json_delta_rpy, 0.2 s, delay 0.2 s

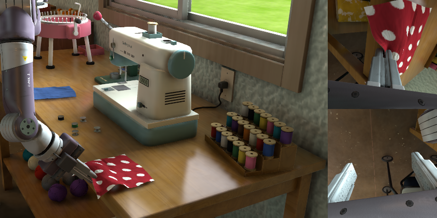R 405 -101 1009, 0 0 -100, 0 100 0, 94. L 403 176 762, 13 69 -71, 13 70 70, 2. Camera 1231 -336 1299, -70 63 -35, 66 75 4

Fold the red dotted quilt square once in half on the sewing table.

{"right": {"position": {"x": -0.1, "y": -0.3, "z": 0.0}}, "left": {"position": {"x": 0.4, "y": 0.7, "z": 3.5}, "rotation": {"roll": -6.3, "pitch": 1.1, "yaw": -0.2}, "grip": 0.00}}
